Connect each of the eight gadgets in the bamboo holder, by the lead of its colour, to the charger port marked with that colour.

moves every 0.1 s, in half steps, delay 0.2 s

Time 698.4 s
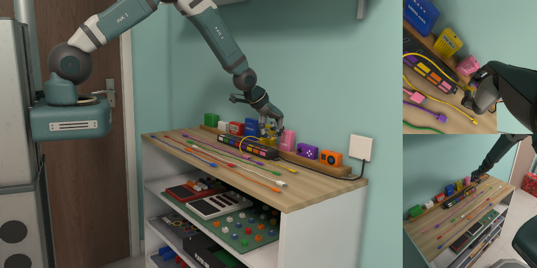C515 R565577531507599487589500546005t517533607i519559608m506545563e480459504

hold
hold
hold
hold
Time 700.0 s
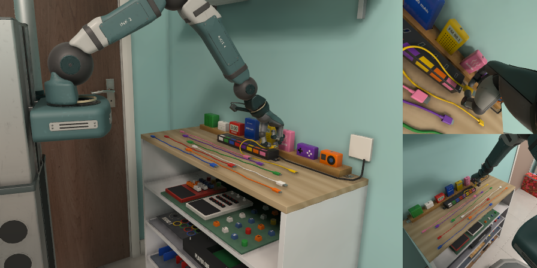C515 R566586531506599487589500546005t518533607i518559608m506545563e485466505

hold
hold
R498502500
hold
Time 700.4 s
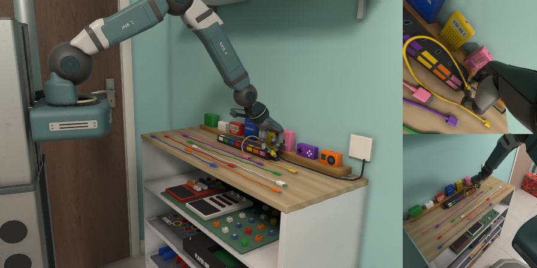C515 R566590531507599487589500546005t517533607i518559608m506545563e486468506

hold
R500506500i501494497
R500510500498498500500t501506497
R500510500i501495498
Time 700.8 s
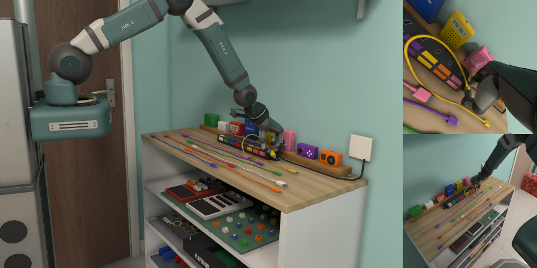C515 R566590531507599487589500546005t517533607i518559608m506545563e486468506

R498510500t502505498
R498510498500500500500i501496498
R500510498t502504498
R500510500
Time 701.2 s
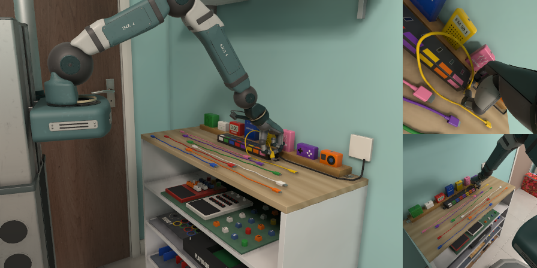C515 R566592531507599487589500546005t518533606i518560608m506545563e487469506

R500512502t501504499
Rm500500501
hold
hold
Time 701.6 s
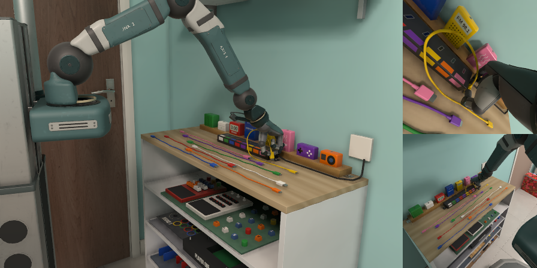C515 R566593531507599487589500546005t518533606i518560608m506545563e487470506

hold
hold
hold
hold
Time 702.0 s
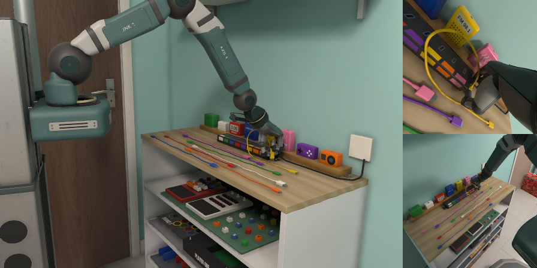C515 R566593531507599487589500546005t518533606i518560608m506545564e487470506

hold
hold
Rt502506498i501494498m500499501
R500504498t501507497i501493497m500499500
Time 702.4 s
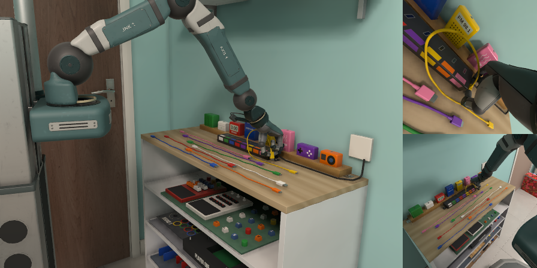C515 R566593531507599487589500546005t518533606i518560608m506545564e487470506

hold
R500502498m500500499
R503494496
R503486496
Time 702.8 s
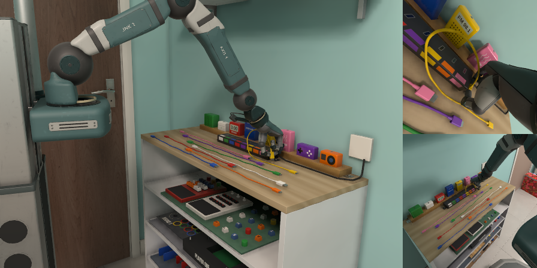C515 R566593531507599487589500546004t518533606i518560608m506544564e487470506

R503472496
R500460498
R498442500
R495430507
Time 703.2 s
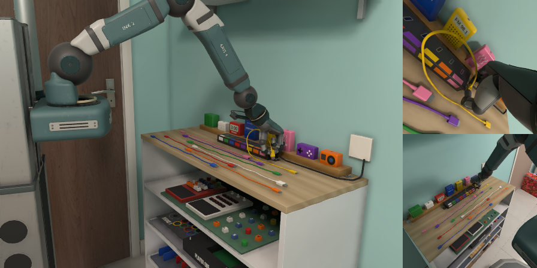C515 R566589531507599487589500546004t518533606i518560608m506545563e485466505

R487436536504498499500
R477456565508498500500
R469478586510496500500
R466494591513496498500
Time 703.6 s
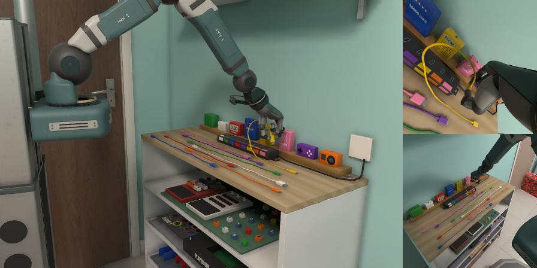C515 R564576536508599489588498547004t518533606i518560608m506545563e479458506

R467510585513496498500
R474522572510496500500
R485536544
R495542517
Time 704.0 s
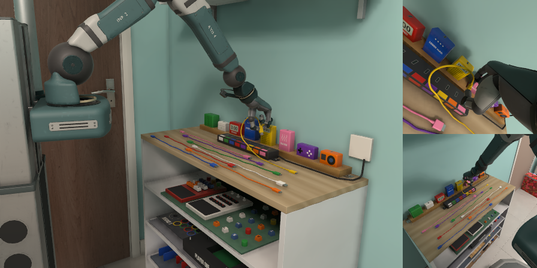C515 R557575554509600497587494549004t518533606i518560608m506545563e477459514

R497528506
hold
hold
R500500500
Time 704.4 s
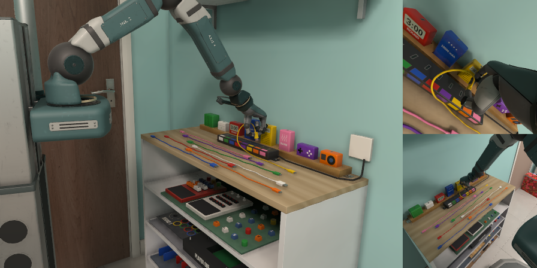C515 R556582558508600499587493550004t518533606i518560608m506545563e479463516

hold
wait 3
R500502500
R500510502
R500516502500498498500
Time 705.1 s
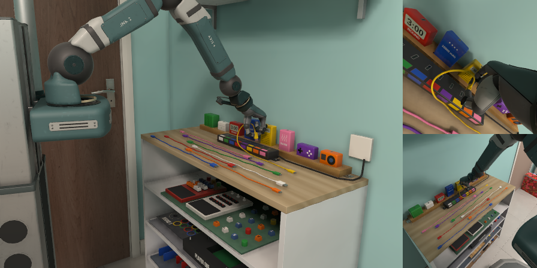C515 R556582558508600499587493550004t518533606i518560608m506545563e479463516

R500516502
R500510500
R500508500
R500508500
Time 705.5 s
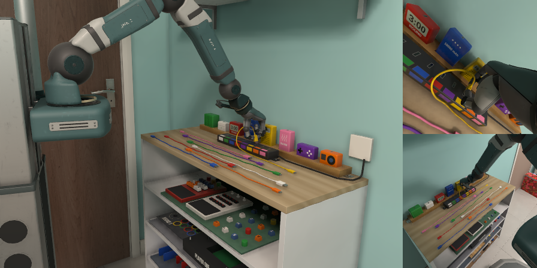C515 R556585558509600499586492550004t518533606i518560608m506545563e480465517

R500506498
R503506496
R503506496
R503506494
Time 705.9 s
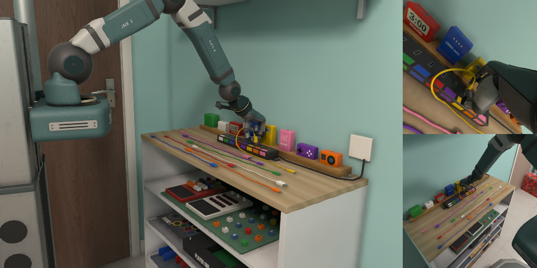C515 R556586558510600499586492550004t518533606i518560608m506545563e480466517

R505506493498500500500
R505506493
R505504495
R503504494
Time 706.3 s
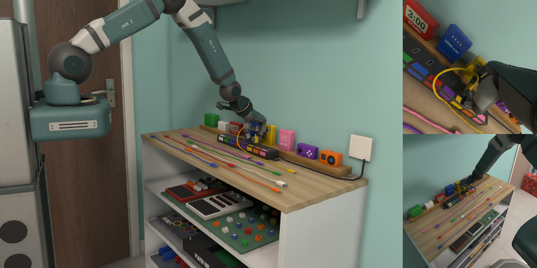C515 R557586557510600498586492550004t518533606i518560608m506545563e481466516

hold
hold
hold
hold
